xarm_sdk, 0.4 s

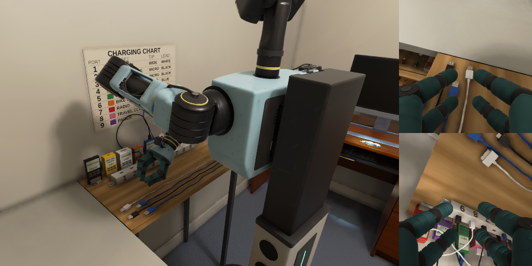R 405 -183 136, 30 28 -91, -68 73 0, 27, tips 19 -22 131, 19 22 131, -19 18 131, -19 -18 131. L 302 235 87, -18 80 -57, 94 32 15, 17, tips 18 17 131, 19 -17 131, -19 -16 131, -19 16 131. Base. Camera -322 557 579, 68 -60 -42, -65 -76 5
right.set_servo_cartesian([405.2, -183.2, 136.0, -179.8, 24.2, -136.8])
right.set_gripper_position(208)
right.move_thumb(18.6, -21.7, 130.8)
right.move_index(18.6, 21.8, 131.1)
right.move_middle(-18.6, 18.0, 131.1)
right.move_ring(-18.6, -18.1, 131.2)
left.set_servo_cartesian([302.2, 234.9, 87.3, 165.2, -53.9, 121.0])
left.set_gripper_position(130)
left.move_thumb(18.5, 16.6, 131.2)
left.move_index(18.6, -16.7, 131.2)
left.move_middle(-18.6, -16.4, 130.9)
left.move_ring(-18.6, 16.2, 131.0)
base.move(0.0, 0.0, 0.0)

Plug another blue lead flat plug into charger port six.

right.set_servo_cartesian([403.9, -175.5, 136.5, -179.8, 24.2, -136.8])
right.set_gripper_position(209)
right.move_index(18.6, 21.7, 131.2)
right.move_ring(-18.6, -18.0, 131.3)
left.set_servo_cartesian([285.2, 255.3, 48.0, 179.3, -65.4, 98.8])
left.set_gripper_position(132)
left.move_thumb(18.5, 16.8, 131.2)
left.move_index(18.6, -16.8, 130.7)
left.move_middle(-18.6, -16.8, 131.0)
left.move_ring(-18.6, 16.5, 131.1)
base.move(0.0, -0.1, 0.0)
